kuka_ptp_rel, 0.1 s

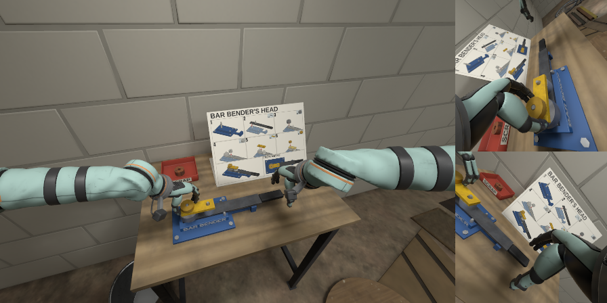R joints 97 74 -89 127 -140 68 -125, 482 -161 154, 0 0 -100, 97 25 0, 71, tips 13 -2 105, 18 81 106, 4 81 105. L joints 83 67 -83 118 77 -50 50, 480 122 91, -1 1 -100, -72 69 2, 47, tips 13 -10 104, 17 -69 105, 3 -69 105. Torso joints 231. Base. Camera 159 -1 549, 79 -1 -61, -1 -100 0

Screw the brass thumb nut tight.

R: PTP_REL {A1 -0.03, A2 0.04, A3 0.00, A4 -0.01, A5 0.02, A6 -0.06, A7 -0.02}
L: PTP_REL {A1 0.81, A2 -2.60, A3 -0.33, A4 1.55, A5 -1.33, A6 -11.92, A7 19.20}
L: GRIP(45.9)
L: SET_thumb({thumb_x -0.6, thumb_y -0.9, thumb_z 0.0})
L: SET_index({index_x 0.9, index_y 1.4, index_z 0.0})
L: SET_middle({middle_x 1.0, middle_y 0.2, middle_z 0.0})
